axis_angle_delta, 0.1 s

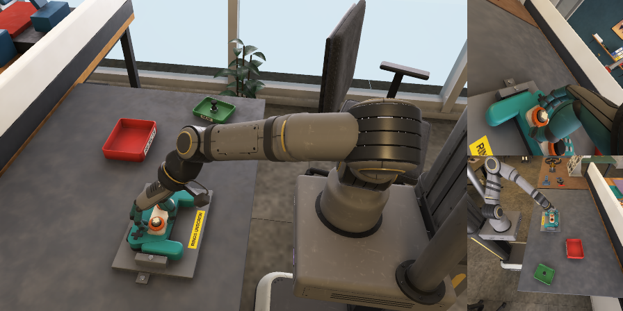R 472 114 939, -3 0 -100, 94 33 -3, 38, tips 13 14 104, 20 65 105, 5 64 105. Base. Camera 263 524 1560, 8 -71 -70, -99 -13 1

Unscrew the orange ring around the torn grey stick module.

position: 0.2 0.2 0.3; rotation: -0.02 -0.04 -1.00 35.9; gripper: 3.8; thumb: 0.0 0.0 0.0; index: 0.0 0.0 0.0; middle: 0.0 0.1 0.0
